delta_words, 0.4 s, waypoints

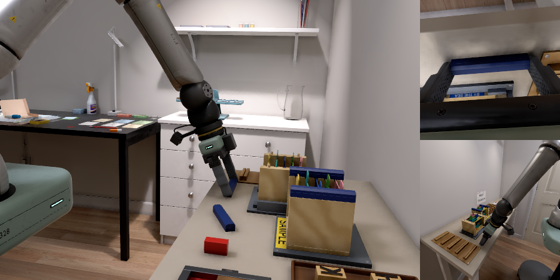R 56 269 831, 38 92 -8, 21 -1 98, 94. Base. Camera 286, 1 19 98, 100 -3 0

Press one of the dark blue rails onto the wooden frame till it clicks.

R up 12 ccw 1 close 10 B500500500
